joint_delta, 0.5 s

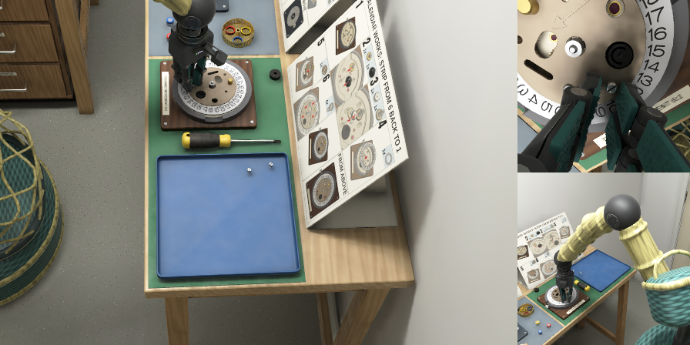R joints 151 -4 -7 114 15 -42 46, 661 -241 57, -4 6 -100, -89 -46 1, 17. Torso joints 556. Camera 477 -1299 1396, 18 50 -85, 97 -23 7

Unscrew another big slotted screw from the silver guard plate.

R503538526501422501376483
